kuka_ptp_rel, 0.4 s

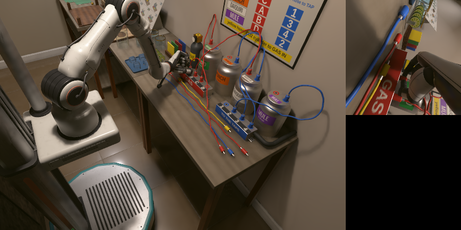R joints -23 53 106 21 -64 -59, 772 249 66, 89 -29 -35, 33 94 4, 1, tips 22 51 153, 26 82 156, 9 64 89, -15 62 79, -31 59 72. Torso joints 595. Base. Camera 69 -696 866, 36 59 -72, 87 -50 2

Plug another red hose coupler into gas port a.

PTP_REL {A1 -0.88, A2 -1.64, A3 1.49, A4 1.01, A5 0.13, A6 -0.43}
GRIP(4.2)
SET_thumb({thumb_x -3.9, thumb_y -14.4, thumb_z 4.6})
SET_index({index_x -2.6, index_y 15.7, index_z 6.4})
